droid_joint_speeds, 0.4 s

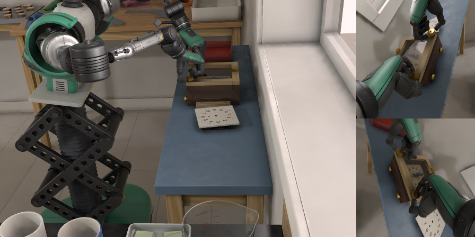R joints 112 59 -103 126 77 -51 30, 457 -89 943, 0 0 -100, 74 68 0, 16, tips 17 25 106, 17 69 107, 6 44 74, -10 41 66, -21 39 60. L joints 109 56 -100 124 76 -52 30, 460 75 941, 0 0 -100, -72 70 0, 17, tips 17 -24 106, 17 -69 107, 6 -43 74, -10 -40 66, -21 -39 59. Torso joints 216. Base. Camera 549 -1508 1552, -9 88 -47, 100 7 -7

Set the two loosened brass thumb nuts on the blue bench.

[0.01, 0.00, 0.01, 0.01, 0.01, -0.01, 0.01, 0.90, 0.002, 0.013, 0.000, 0.000, -0.013, 0.000, 0.000, 0.000, 0.000, 0.000, 0.000, 0.000, 0.000, 0.000, 0.000, 0.01, 0.00, 0.01, 0.00, 0.01, -0.01, 0.00, 0.89, 0.001, -0.013, 0.000, 0.003, 0.012, 0.000, 0.000, 0.000, 0.000, 0.000, 0.000, 0.000, 0.000, 0.000, 0.000, 0.000, 0.000, 0.000, 0.000]
